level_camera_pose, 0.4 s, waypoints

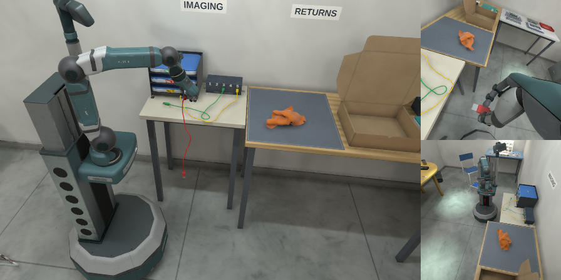R -86 702 1133, -20 90 39, 85 35 -38, 6, tips 15 21 125, 21 44 118, 5 40 64. Base. Camera 1740, 1 64 77, 100 -2 0
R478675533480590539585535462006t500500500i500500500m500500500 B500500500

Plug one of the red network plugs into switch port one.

R479674533480590539585536462000t504521496i497487491m500501500
